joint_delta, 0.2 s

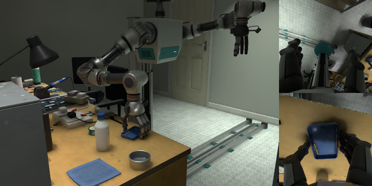R joints -41 45 32 125 54 -95 6, 265 -593 20, 0 0 -100, 100 1 0, 84, tips 0 -53 145, 23 49 147, 0 49 147, -23 49 147. L joints 101 10 -87 71 -81 98 -28, 558 -10 342, 0 0 -100, 0 -100 0, 126, tips 0 76 145, 23 -74 147, 0 -74 147, -23 -74 147. Torso joints 683. Camera 841 -1357 445, -56 79 -25, 82 58 -2

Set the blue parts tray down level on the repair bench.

Rt500502500i500501500m500501500r500501500
